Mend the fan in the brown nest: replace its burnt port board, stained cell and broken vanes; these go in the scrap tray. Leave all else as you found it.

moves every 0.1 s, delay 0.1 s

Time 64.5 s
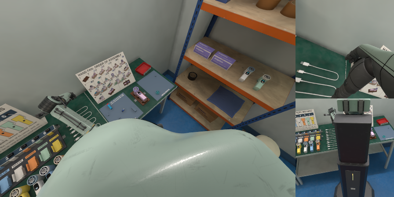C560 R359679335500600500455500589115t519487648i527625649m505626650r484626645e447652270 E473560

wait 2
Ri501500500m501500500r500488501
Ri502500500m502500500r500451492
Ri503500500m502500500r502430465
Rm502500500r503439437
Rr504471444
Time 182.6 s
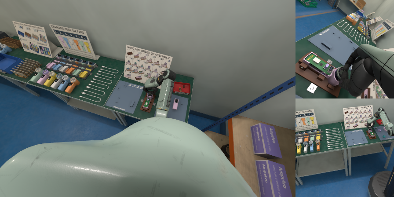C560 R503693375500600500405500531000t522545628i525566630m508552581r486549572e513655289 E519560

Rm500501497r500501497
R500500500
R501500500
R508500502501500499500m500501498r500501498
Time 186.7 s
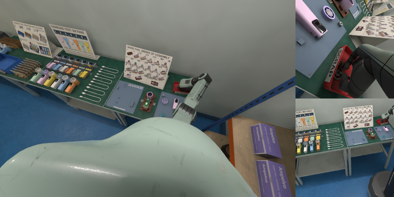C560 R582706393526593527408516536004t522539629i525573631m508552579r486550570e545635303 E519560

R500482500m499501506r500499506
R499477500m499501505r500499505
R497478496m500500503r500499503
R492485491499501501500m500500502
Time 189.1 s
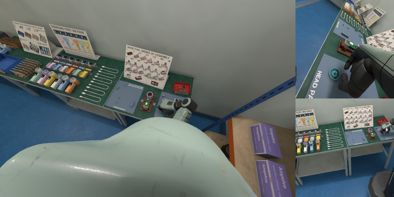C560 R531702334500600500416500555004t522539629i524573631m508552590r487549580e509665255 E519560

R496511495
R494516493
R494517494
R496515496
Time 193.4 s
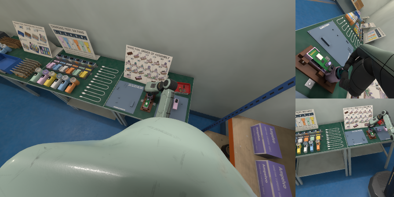C560 R504691373504596528405495531000t523545628i525567630m508554575r486551568e510662272 E519560

R498510504502499500500
R499505502
R500502500
hold
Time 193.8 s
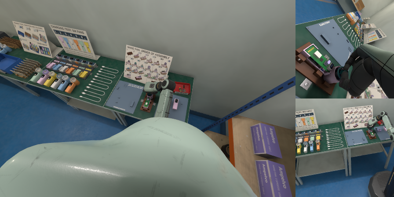C560 R503694375505595530405495530000t523545628i525566630m508554575r486551568e509662273 E519560

hold
R500500500
hold
R500501500499500500500
R500503500495500501500
R499503500494500501500
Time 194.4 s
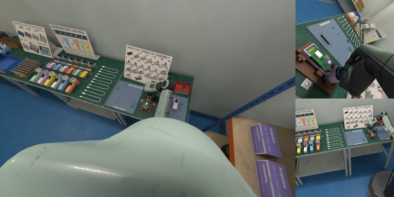C560 R503695375505595530405495530000t523545628i525566630m508554575r486551568e509662273 E519560

R500503501
R500504499
R500503498
R500502499
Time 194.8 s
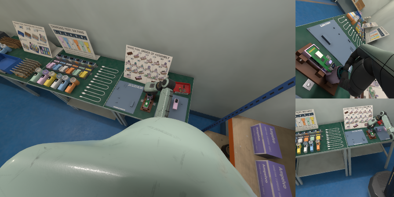C560 R503696375504597525405496530000t523545628i525566630m508554575r486551568e510661275 E519560

R500503500498500501500
R500503500496500502500
R500503500494500502500
R500502501492500502500
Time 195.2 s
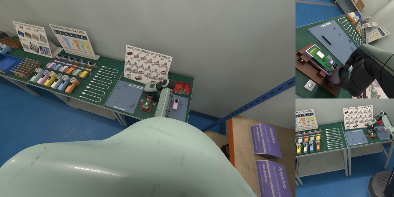C560 R503698374502598522405495530000t522545628i525566630m508554575r486551568e510660276 E519560

R500502502491500503500
R500501502490500503500
R501500503490500503500
R501500502493500502500
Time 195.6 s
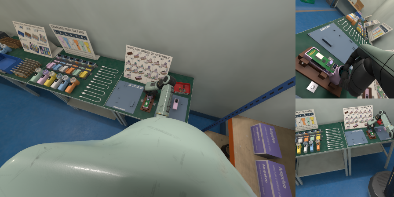C560 R502699374498600508405496531000t522545628i525566630m508554575r486551568e512658283 E519560

R500500501497500501500
hold
hold
hold
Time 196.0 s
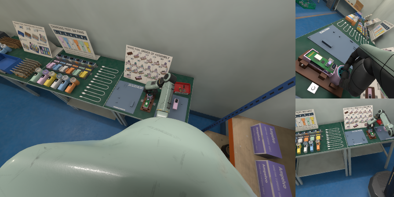C560 R503699375496600502405496531000t523545628i525566630m508554575r486551568e513656287 E519560

Rt500503499i500497499
Rt500501500i500499500
Rt500499500i500501500
hold
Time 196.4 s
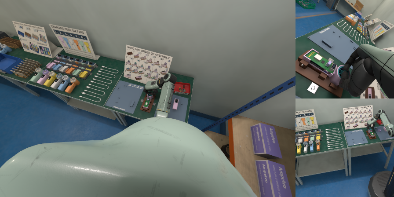C560 R503699375496600502405496531000t522544628i525567631m508554575r486551568e513656287 E519560

Rt500499499i500501499
Rt500499500i500501500
Rt501496500i500503500
Ri500503500
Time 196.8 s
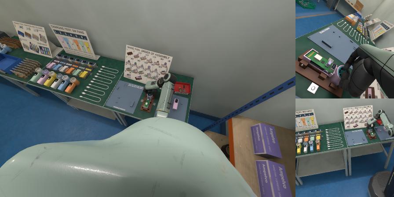C560 R503699375496600502405496531000t522543628i525568630m508554575r486551568e513656287 E519560

Rt500498500i499503500m500499503r500499502
Rm500498508r500499506
R500497500m500498509r500497508
R500491500i500501500m500499509r500498508
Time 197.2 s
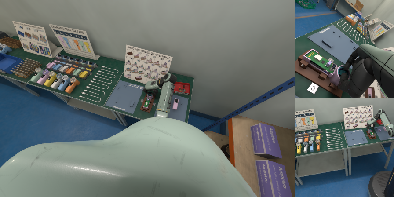C560 R503699375496600502405496531003t523540628i524572631m508553579r487550570e513656287 E519560

R503487500t500500501m500500503r500499506
R507487501m500500503r500500504
R514490503m500500503
R523495505499500499500
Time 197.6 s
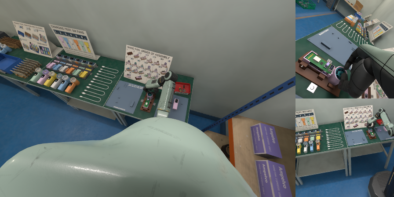C560 R504694375496600502405496531003t522540629i524573631m508552586r487549579e514655288 E519560

R533500507m500501502
R541505509499500498500
R544511509
R540517509499500498500
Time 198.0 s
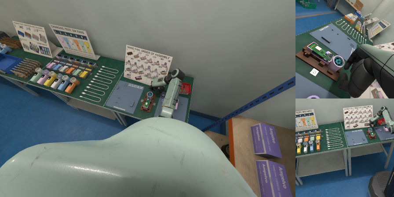C560 R518694378498600501405498531004t523540629i524573631m508552589r487549579e520652293 E519560

R532518507
R522514505
R512508502
hold
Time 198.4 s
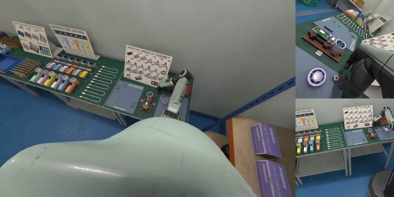C560 R532701381499600499405499531004t523540629i524573631m508552589r487549579e527646299 E519560

R501500500500500499500
hold
hold
R499507497t500497500i500503500
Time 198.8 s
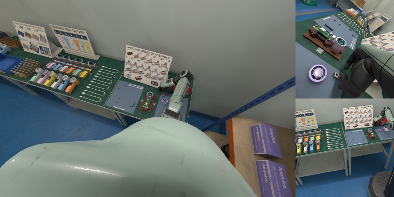C560 R534702381500600499405500531004t523540629i524573631m508552589r487549579e528646299 E519560

R498514495t500494500i499506500
R498516495501500499500
R498515496
R499512498
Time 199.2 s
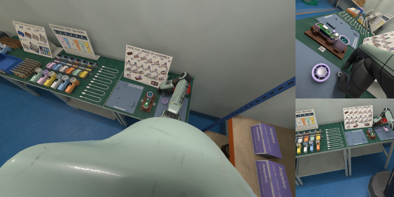C560 R533707380500600500405500531011t522535629i523578631m508552589r487549579e527648297 E519560

R500508499
R500504500
hold
hold
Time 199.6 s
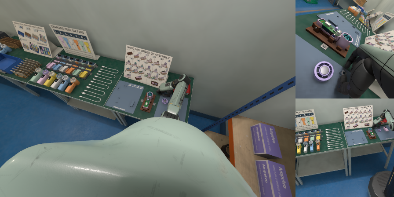C560 R533711379501600500405500531013t522534629i523579631m508552589r487549579e527648297 E519560

hold
Rt500504500i501496500
Rt500505500i501495500
Ri501495500
Ri500495500
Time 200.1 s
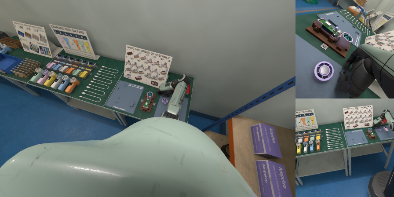C560 R533711379501600500405500531007t523538629i524575631m508552589r487549579e527648297 E519560

Ri500495500
Rt499501500i500495500
Rt500498499i500499499
Rt500501498i500498498m500500499r500500499
